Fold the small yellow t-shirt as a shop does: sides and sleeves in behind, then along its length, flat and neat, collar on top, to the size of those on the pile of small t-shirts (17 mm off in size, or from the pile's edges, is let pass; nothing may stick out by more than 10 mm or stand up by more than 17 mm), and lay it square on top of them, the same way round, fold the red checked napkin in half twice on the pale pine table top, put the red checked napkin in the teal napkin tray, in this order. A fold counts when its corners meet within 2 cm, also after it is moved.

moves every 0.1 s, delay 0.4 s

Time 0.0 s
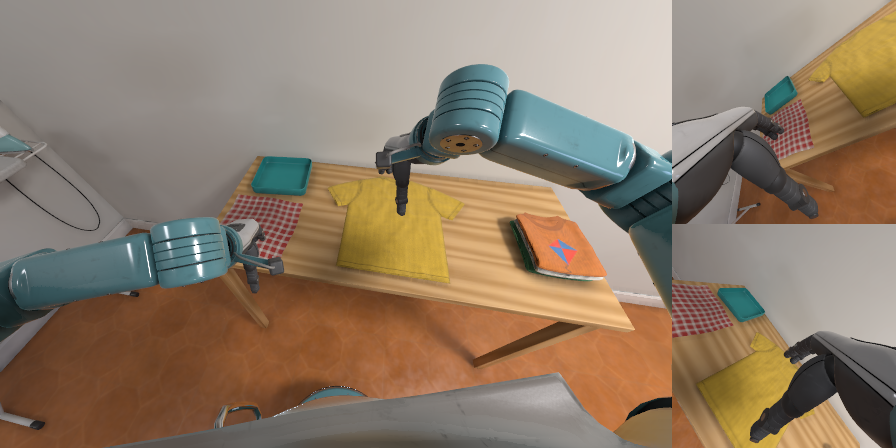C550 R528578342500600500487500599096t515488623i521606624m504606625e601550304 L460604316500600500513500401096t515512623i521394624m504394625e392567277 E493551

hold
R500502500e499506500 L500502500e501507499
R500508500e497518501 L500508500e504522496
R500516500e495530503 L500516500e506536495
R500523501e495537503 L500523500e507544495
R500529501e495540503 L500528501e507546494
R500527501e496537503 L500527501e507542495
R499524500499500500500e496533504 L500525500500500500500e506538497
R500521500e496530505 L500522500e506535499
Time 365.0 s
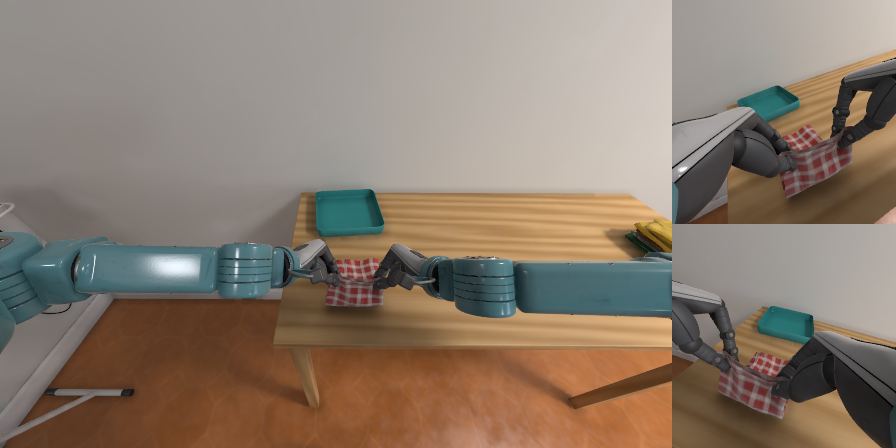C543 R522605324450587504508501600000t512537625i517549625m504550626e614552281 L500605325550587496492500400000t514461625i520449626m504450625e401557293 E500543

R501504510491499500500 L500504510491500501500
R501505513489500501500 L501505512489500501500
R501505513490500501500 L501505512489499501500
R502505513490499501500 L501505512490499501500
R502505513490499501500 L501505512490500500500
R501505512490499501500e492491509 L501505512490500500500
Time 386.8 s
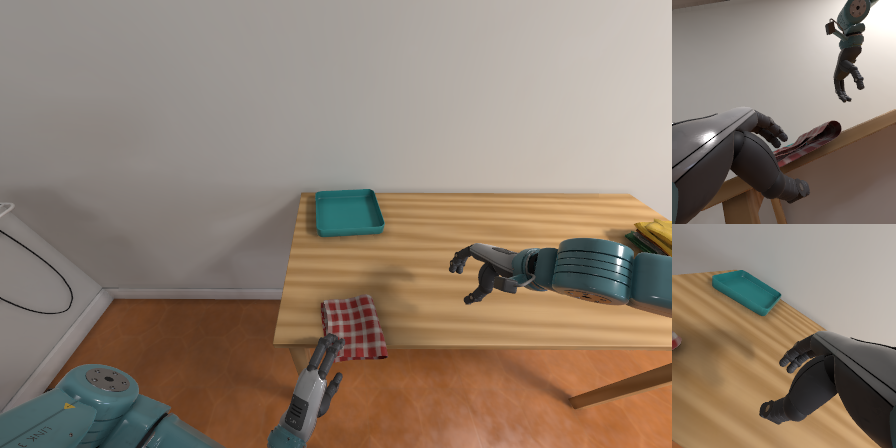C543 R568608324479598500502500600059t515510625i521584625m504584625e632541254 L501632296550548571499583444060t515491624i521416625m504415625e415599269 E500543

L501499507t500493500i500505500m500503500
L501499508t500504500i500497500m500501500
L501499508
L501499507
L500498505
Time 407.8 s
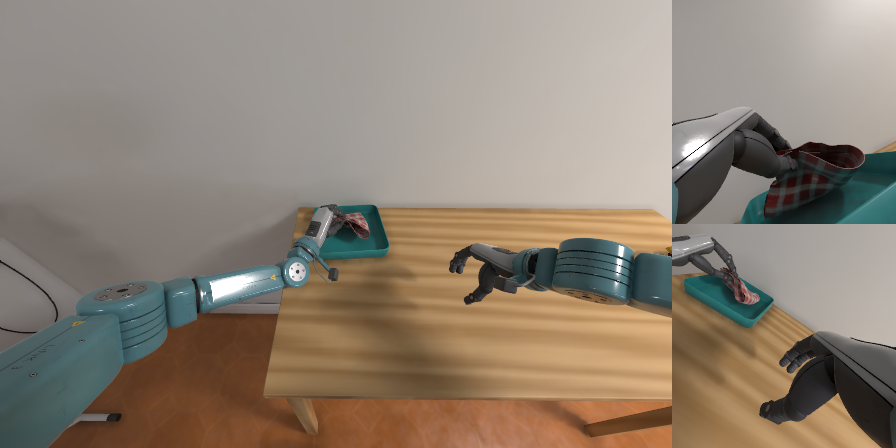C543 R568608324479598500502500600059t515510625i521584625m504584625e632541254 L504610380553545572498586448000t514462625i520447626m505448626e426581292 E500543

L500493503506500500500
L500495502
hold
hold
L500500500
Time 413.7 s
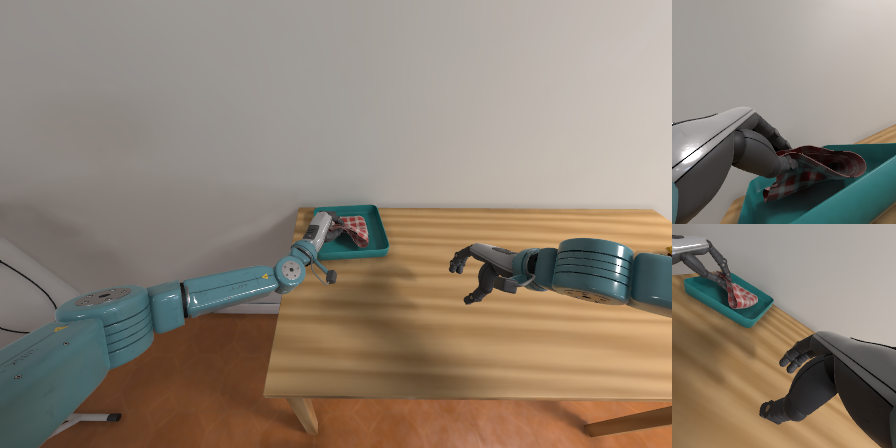C543 R568608324479598500502500600059t515510625i521584625m504584625e632541254 L503613376553553566497579438000t514462625i520447626m505448626e422582290 E500543

L503492506509500499500
L503492506508500500500
L503493506507500500500
L504495508506500500500
L506496509506500500500
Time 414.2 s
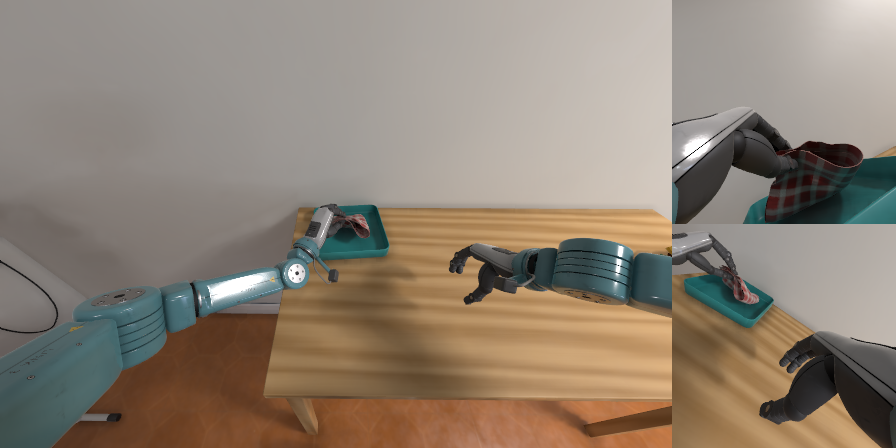C543 R568608324479598500502500600059t515510625i521584625m504584625e632542254 L504609379553543573498587450000t514462625i520447626m505448626e427583291 E500543

L506497509505500500500
L505498507503500500500
hold
hold
hold
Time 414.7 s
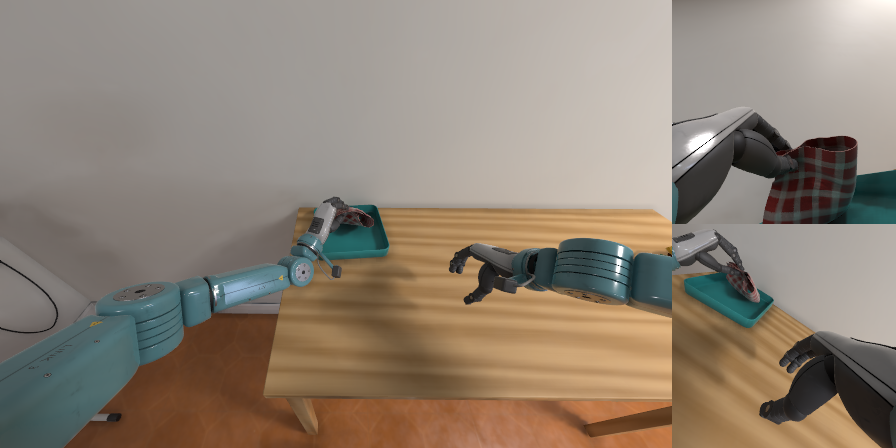C543 R568608324479598500502500600059t515510625i521584625m504584625e632542254 L507605383553534577498592461000t514462625i520447626m505448626e434582293 E500543

hold
L500504500
L500507500
L500508500499499499500
L499508500498499499500
L500508500
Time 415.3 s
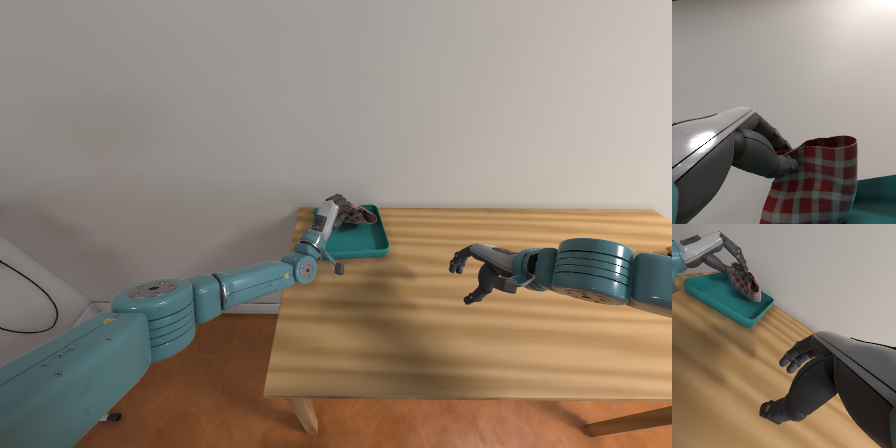C543 R568608324479598500502500600059t515510625i521584625m504584625e632542254 L508605384553533578498593462000t514462625i520447626m505448626e436582293 E500543

L500508500498500500500
L499507499497500500500
L498505498496500500500
L498504497496500500500
L498504497495500500500
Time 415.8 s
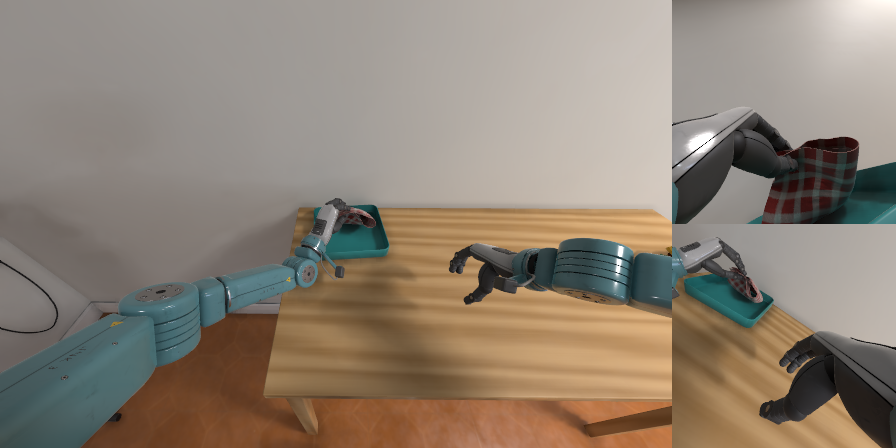C543 R568608324479598500502500600059t515510625i521584625m504584625e632542254 L508610384553535577499592460000t514462625i520447626m505448626e439583292 E500543

L498504497495500500500
L498505496495500501500
L498505496494500501500
L497505496493500500500
L497505497492500500500
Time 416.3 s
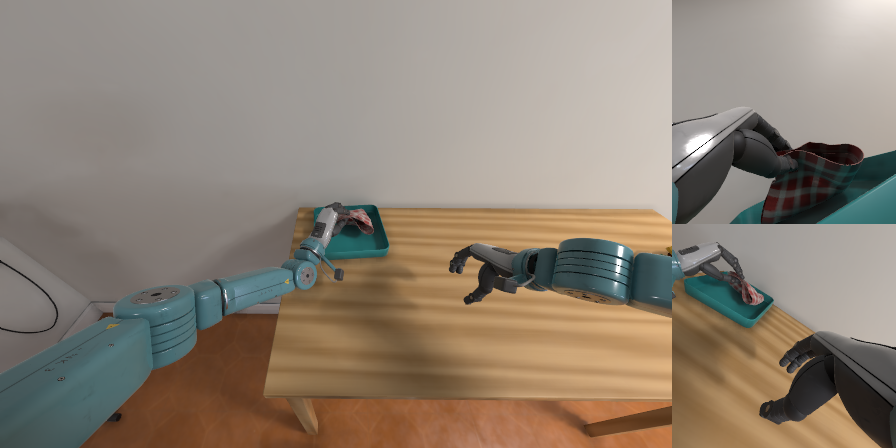C543 R568608324479598500502500600059t515510625i521584625m504584625e632542254 L507612383553540575499588453000t514462625i520447626m505448626e435584291 E500543

L497505497492500500500
L498504496492500500500
L498504496492500500500
L497504497492500501500
L498504496491500501500
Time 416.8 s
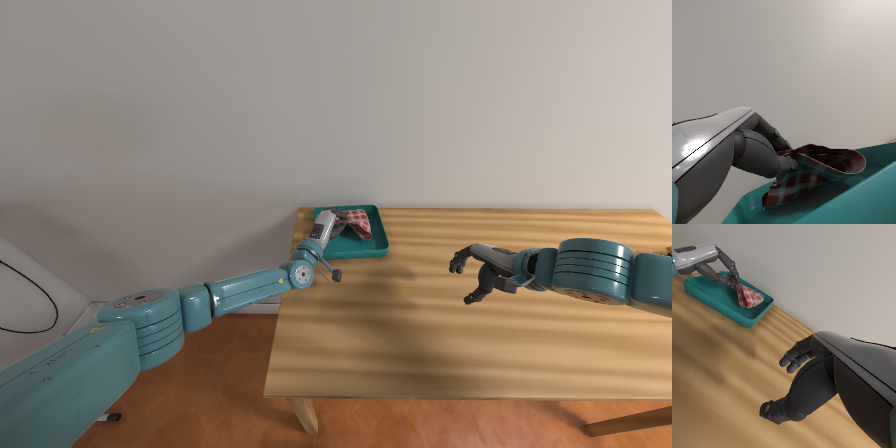C543 R568608324479598500502500600059t515510625i521584625m504584625e632542254 L505615381552549569498582443000t514462625i520447626m505448626e430584290 E500543

L498505496490500500500
L498504496490500500500
L497504497491500500500
L497505496491500501500
L498505496491500501500
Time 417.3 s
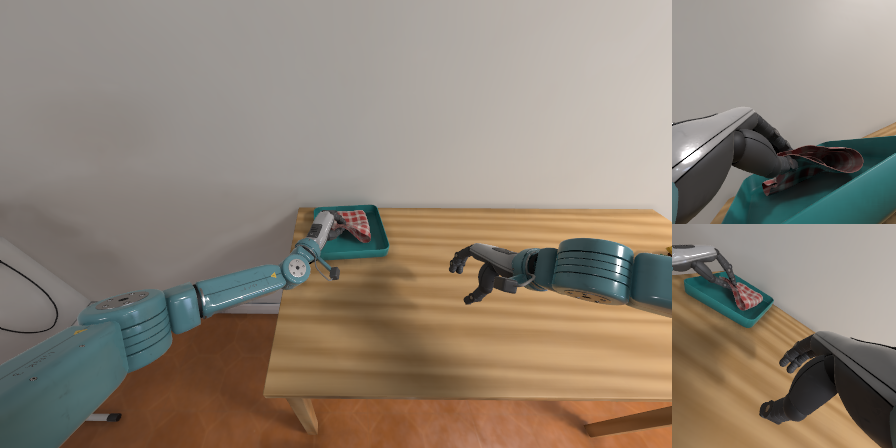C543 R568608324479598500502500600059t515510625i521584625m504584625e632542254 L504618378552561560498571429000t514462625i520447626m505448626e425584290 E500543

L499504496492500500500
L498505497492500500500
L498505497492500500500
L499504497492500501500
L499504496492500501500
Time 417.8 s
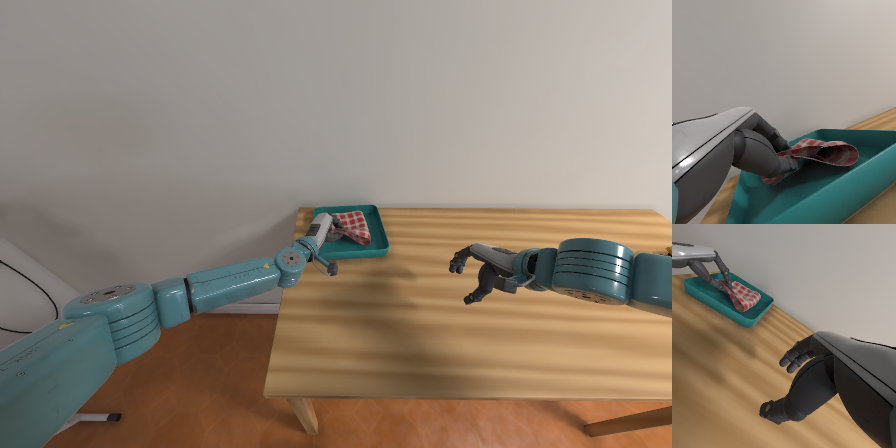C543 R568608324479598500502500600059t515510625i521584625m504584625e632542254 L503621376552569550497560420000t514462625i520447626m505448626e422580292 E500543

L499504496492500500500
L498504496493500500500
L498503498495500500500
hold
hold
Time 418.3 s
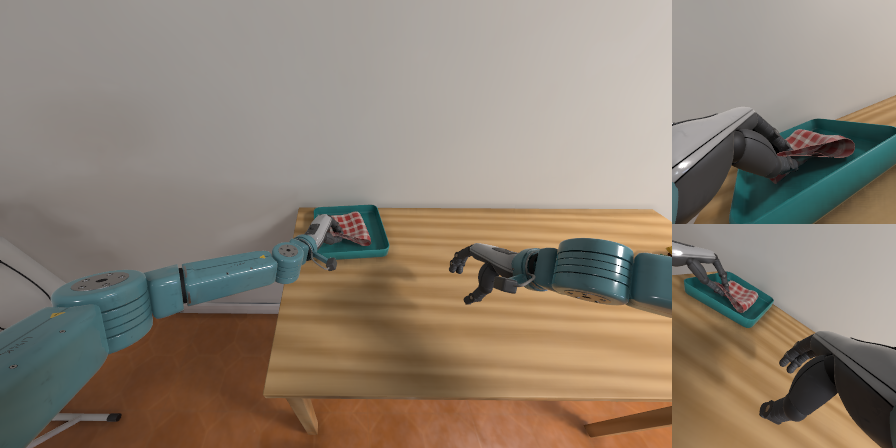C543 R568608324479598500502500600059t515510625i521584625m504584625e632542254 L502624374551577539497547412000t514462625i520447626m505448626e421575294 E500543

hold
L500500500t503480492i500511495m500506496
L500499500499501500500t502492496i501501498m499498498
Lt501507499i501490500m499488499
L500499501498500501500t501512500i501486500m499486500
L500499500498500501500t500515500i501486500m500487500
L501498500t500508500i500493500m500494500e500492504
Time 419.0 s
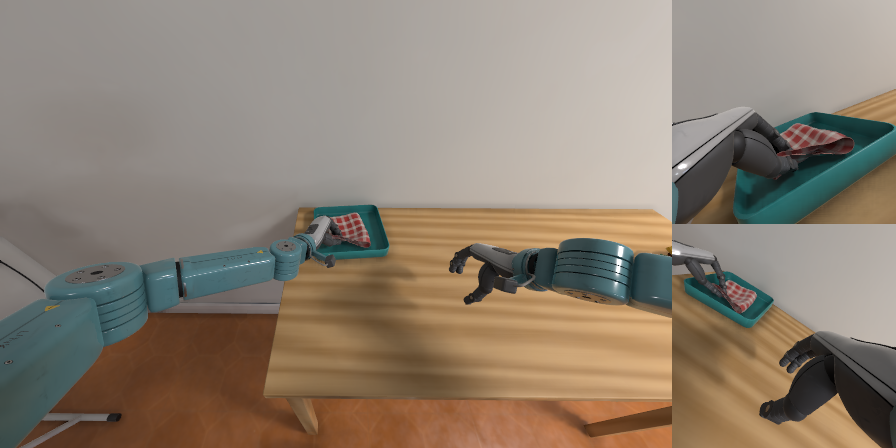C543 R568608324479598500502500600059t515510625i521584625m504584625e632542254 L502624373551578535497543410000t514462625i520447626m505447626e420574295 E500543

L500498500499501500500i500498500
hold
L500499500499500500500
L500500500
hold
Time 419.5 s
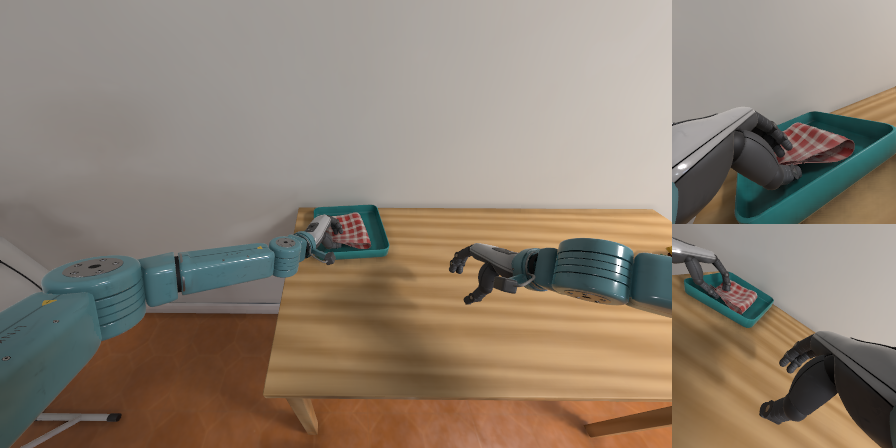C543 R568608324479598500502500600059t515510625i521584625m504584625e632542254 L502624373551580533496540409027t515474624i521432625m504432625e420570296 E500543

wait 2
L500499499498500500500
L499499498495500500500
L498498498494500500500
L498498498495500500500
L499498497495500500500
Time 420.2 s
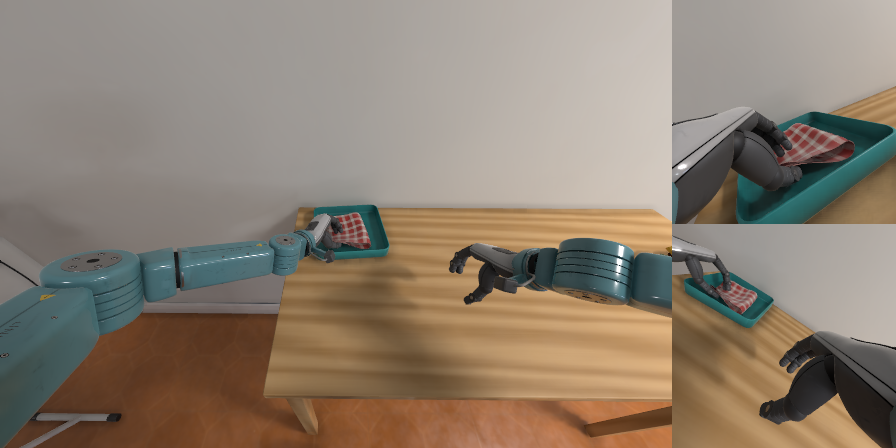C543 R568608324479598500502500600059t515510625i521584625m504584625e632541254 L502623373551580531496539408027t515474624i521432625m504432625e420569297 E500543

L499498497494500500500
L499498497494500500500
L499497498495500500500
L499497498496500501500
L499496499496500501500
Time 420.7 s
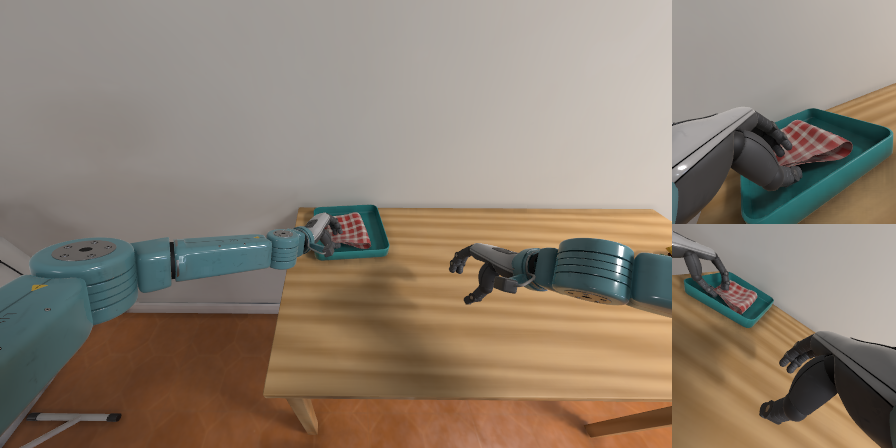C543 R568608324479598500502500600059t515510625i521584625m504584625e632541254 L501623371551583524496530405027t515474624i521432625m504432625e419564299 E500543

L499496499497500500500
L499496499497500500500
L498496498497500500500
L498495498497500500500
L498496499497500500500
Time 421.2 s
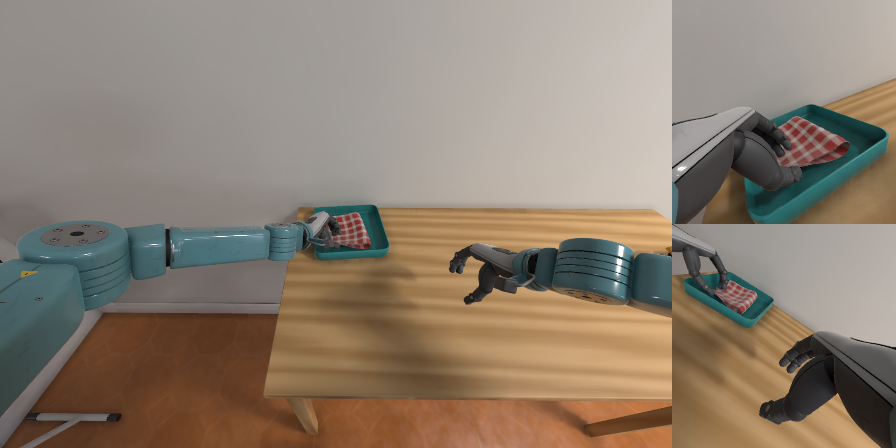C543 R568608324479598500502500600059t515510625i521584625m504584625e632541254 L501621370551585517496522402027t515474624i521432625m504432625e419559301 E500543

L498495499497500500500
L497492499496500500500
L496488499496500500500
L496487499496500501500
L496487499496500501500
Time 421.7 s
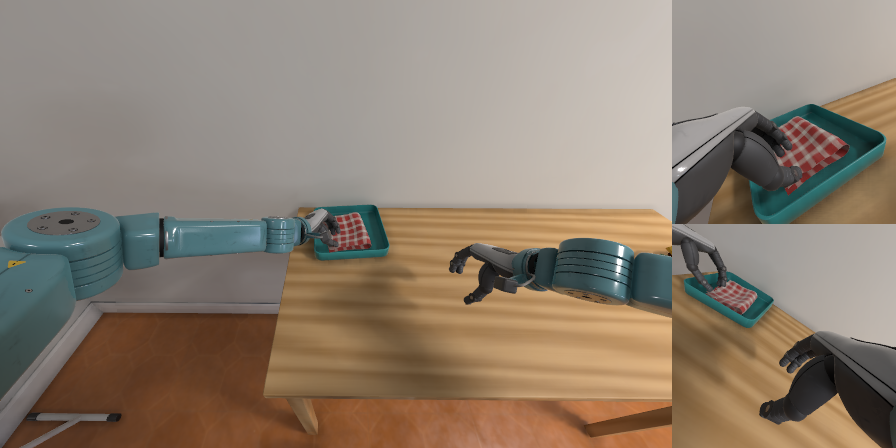C543 R568608324479598500502500600059t515510625i521584625m504584625e632541254 L500619369551585512496517401027t515474624i521432625m504432625e418554301 E500543

L496486499496500500500e500478502
L496486499496500500500
L497483498494500503500
L497481497492499506500
L497478497491499507500e510466501
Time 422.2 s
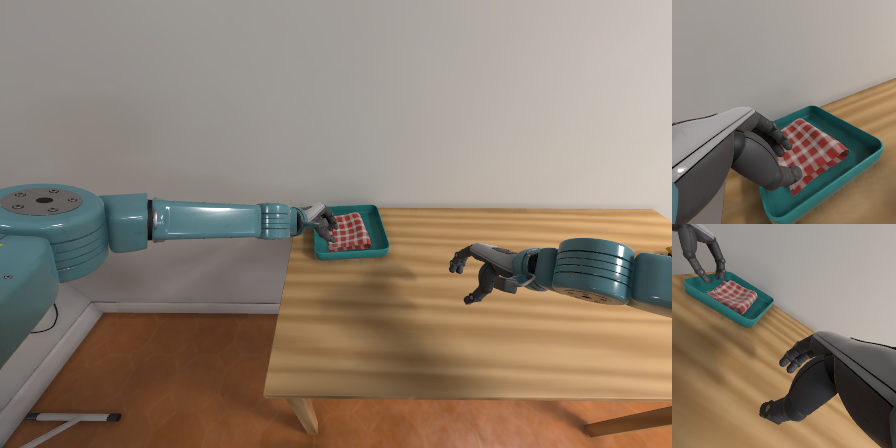C543 R568608324479598500502500600059t515510625i521584625m504584625e632541254 L498613368550586506496510401027t515474624i521432625m504432625e417545303 E500543

L496478497490499507500e508475500
L496478496490499507500
L497480496491499506500
L499487497494500504500
hold
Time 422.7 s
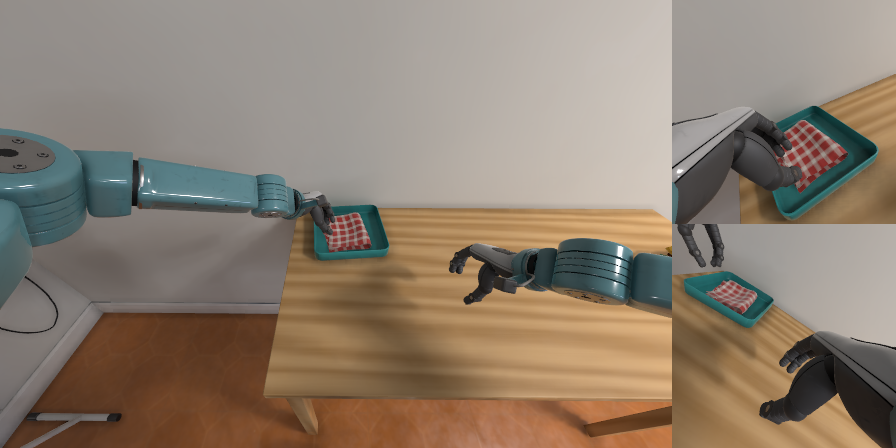C543 R568608324479598500502500600059t515510625i521584625m504584625e632542254 L495603367544590496497497400027t515474624i521433625m504432625e421529303 E500543

hold
hold
L492498494
L483496487
L478494484501499499500
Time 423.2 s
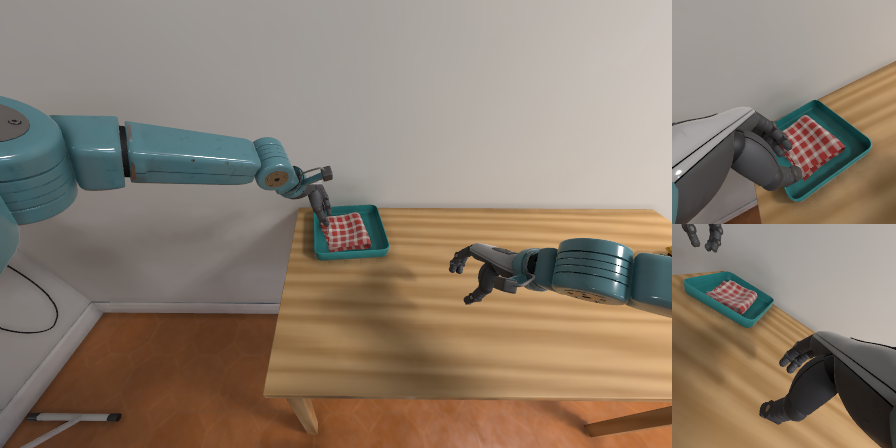C543 R568608324479598500502500600059t515510625i521584625m504584625e632542254 L494597365537592486498486401027t515474624i521432625m504432625e422525303 E500543

L478494484
L479494484501500500500e477489488
L479494484e478488487
L479494483501500500500
L481495484501500500500
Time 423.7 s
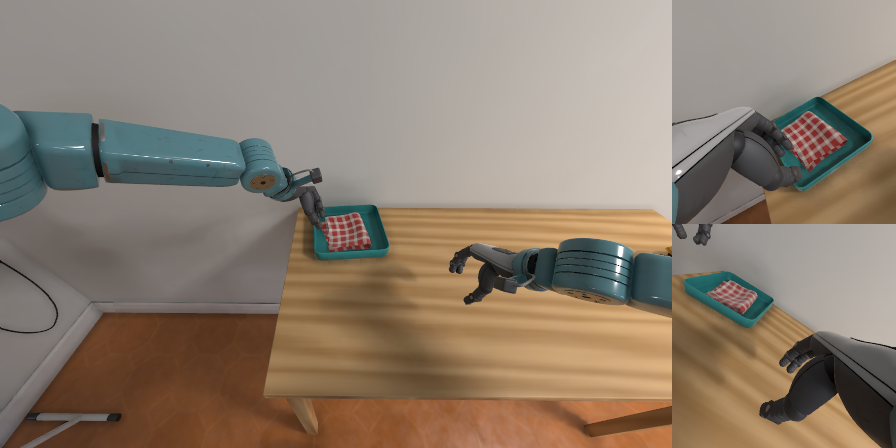C543 R568608324479598500502500600059t515510625i521584625m504584625e632542254 L488595360538592488499487401027t515474624i521432625m504432625e413522299 E500543

L488497490
hold
L500500500
hold
hold
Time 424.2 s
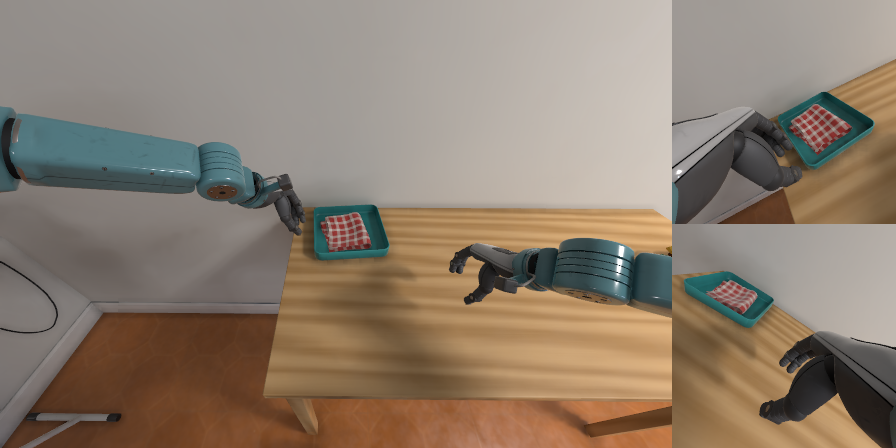C543 R568608324479598500502500600059t515510625i521584625m504584625e632541254 L477592352538592490499489401027t515474624i521433625m504432625e402518293 E500543

R491500512502500501500t500506500i500495500m500495500
R483500524504500502500
R478500529505500502500i500495500m500495500
R479500529505500502500t500504500i500495500m500495500
R479499529505499503500t500504500i500495500m500495500
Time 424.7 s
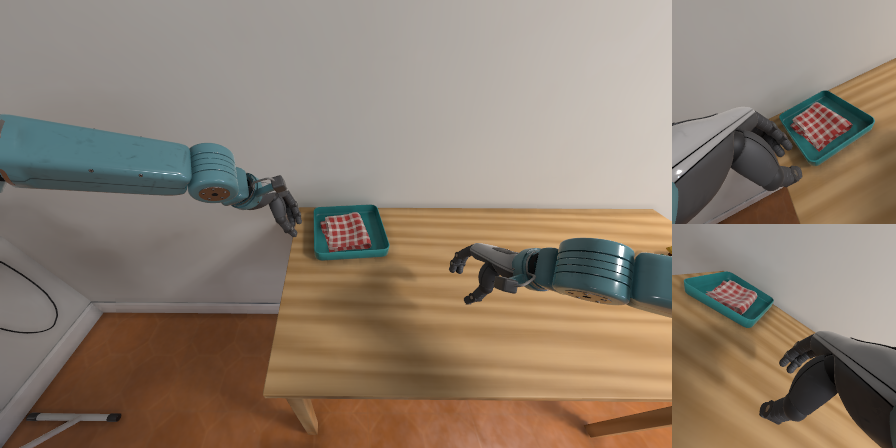C543 R567608325479598500502500600059t515510625i521584625m504584625e631542256 L477592352538592490499489401027t515474624i521432625m504432625e402518293 E500543

R479500529505499503500t500504500i500495500m500495500
R479500529505500502500t500504500i500495500m500495500e484503525
R479500528505500502500t500504500i500495500m500495500e483503524
R479499529505500503500t500505500i500495500m500495500e482505522
R479500529505500503500t500505500i500495500m500495500e481508521 L500500500
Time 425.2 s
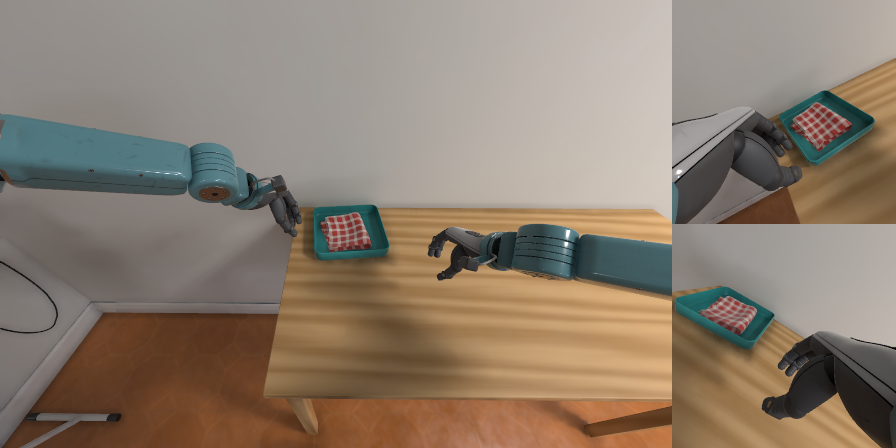C543 R556608340475596508501492600043t515517625i521575625m504575625e624544270 L477592352538592490499489401027t515474624i521432625m504432625e402518293 E500543

R479500529506500502500t500505500i500495500m500495500e481508520
R479500528506500502500t500505500i500495500m500495500
R479502527504500502500t500505500i500495500m500495500
R480504525503500501500t500506500i500495500m500495500
R480505524503500501500t500505500i500495500m500495500
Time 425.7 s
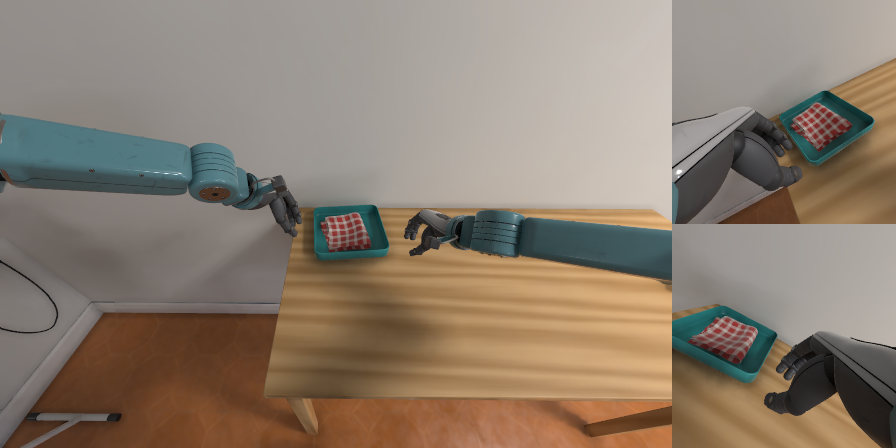C543 R545608356471594516501483599029t515524625i521568625m504568625e614547282 L477592352538592490499489401027t515474624i521432625m504432625e402518293 E500543

R480505524503500501500t500505500i500495500m500495500
R479505524503500501500t500506500i500495500m500495500
R479505524503500501500t499506500i500495500m500495500e473505515
R480505524t499506500i500494500m500495500
R480505525503500500500t500506500i500494500m500495500
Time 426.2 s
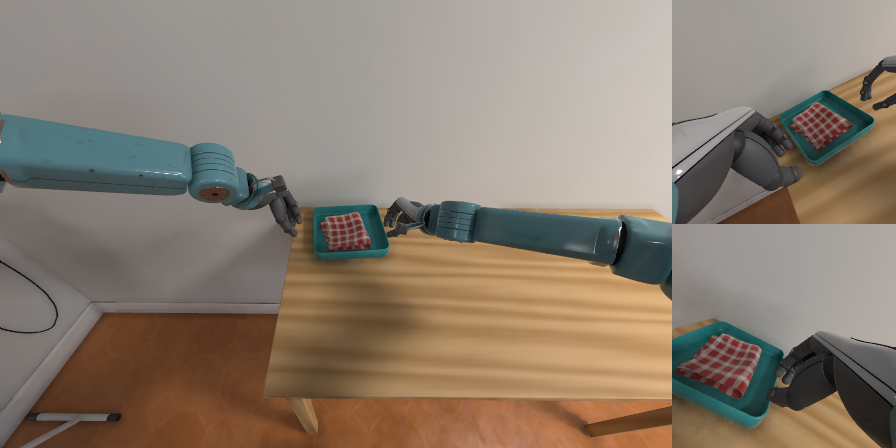C543 R533609371468592523501477597013t516532625i521560626m504559625e603551291 L477592352538592490499489401027t515474624i521432625m504432625e402518293 E500543

R479506524503500501500t500506500m500496500
R479506524503500501500t501506498i500496498m500497499
R480505524503500501500t501512496i499491497m500496498
R481505523m500496498
R488506515502500500500t500504499i499496499m500499500
